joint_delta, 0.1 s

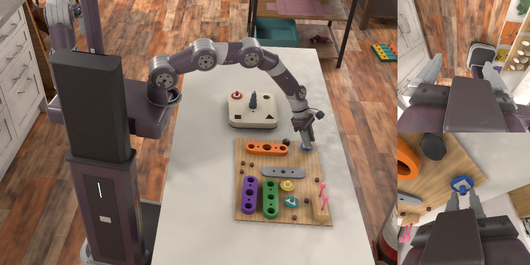R joints 71 65 12 62 -39 26 -106, 190 -759 51, -15 -39 -91, 93 -37 0, 27. L joints 24 19 14 92 0 55 -24, 435 352 288, 0 0 -100, 0 -100 0, 94. Torso joints 731. Base. Camera -1220 -594 1219, 75 16 -64, 22 -98 1

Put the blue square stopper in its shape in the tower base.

R500509504492489494511500 B500500500
